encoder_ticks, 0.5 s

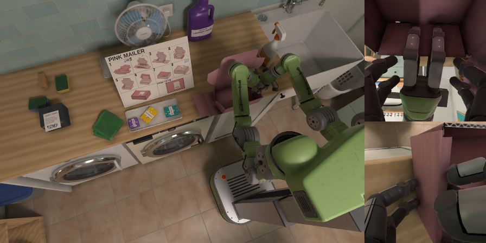R joints -1 -18 79 42 66 -119 -42, 518 -77 928, 8 44 -90, 2 90 44, 10, tips 19 -18 145, 18 8 143, -18 8 145, -18 -16 145. L joints -13 -1 55 59 85 -120 -114, 517 -85 1000, 0 -71 -71, 100 0 0, 87, tips 19 51 146, 18 -52 147, -18 -52 147, -18 51 147. Torso joints 747. Base. Camera 64 549 2021, 34 -14 -93, -34 -94 2
2032,1841,2942,2531,2802,696,1571,10,19,-18,145,18,8,143,-18,8,145,-18,-16,145,1895,2036,2670,2722,3013,682,752,87,19,51,146,18,-52,147,-18,-52,147,-18,51,147,747,0,0,2048

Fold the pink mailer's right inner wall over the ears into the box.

2031,1845,2937,2528,2799,700,1570,0,19,-15,144,18,4,141,-18,3,143,-18,-12,144,1901,2035,2647,2721,3002,700,723,88,19,51,146,18,-52,147,-18,-52,147,-18,52,147,747,0,0,2048
